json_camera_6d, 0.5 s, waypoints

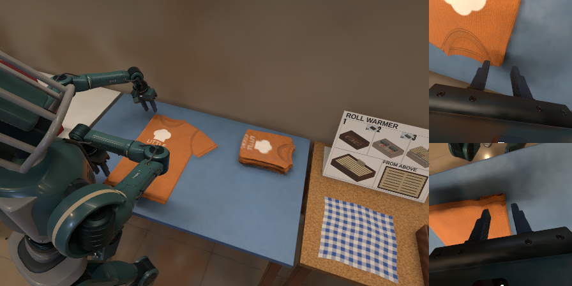R -459 118 1151, 8 71 70, -95 -16 28, 40. L -323 -173 1431, 17 64 75, -94 -13 32, 40. Base. Camera 1808, 4 -68 -73
{"right": {"position": [-0.459, 0.118, 1.151], "rotation": [-0.307, 0.684, -0.662, -0.948, -0.158, 0.277], "gripper": 0.040}, "left": {"position": [-0.323, -0.173, 1.431], "rotation": [-0.303, 0.759, -0.576, -0.938, -0.132, 0.320], "gripper": 0.040}, "base": [0.000, 0.000, 0.000]}

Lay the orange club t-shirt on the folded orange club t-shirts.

{"right": {"position": [-0.453, 0.107, 1.140], "rotation": [-0.309, 0.686, -0.659, -0.950, -0.183, 0.254], "gripper": 0.045}, "left": {"position": [-0.318, -0.178, 1.416], "rotation": [-0.307, 0.757, -0.577, -0.942, -0.157, 0.295], "gripper": 0.045}, "base": [0.000, 0.000, 0.000]}
